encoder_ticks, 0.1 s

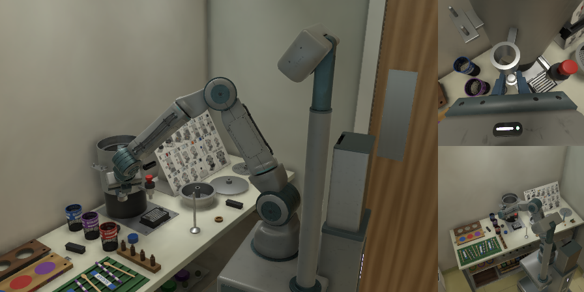R joints 4 26 33 109 -70 54 111, 602 83 151, 50 -42 -76, -64 -77 0, 23. Torso joints 420. Base. Camera -273 1097 842, 41 -83 -38, -90 -44 -1
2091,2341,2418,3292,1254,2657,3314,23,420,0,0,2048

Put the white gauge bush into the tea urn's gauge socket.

2089,2350,2415,3294,1248,2653,3323,13,419,0,0,2048
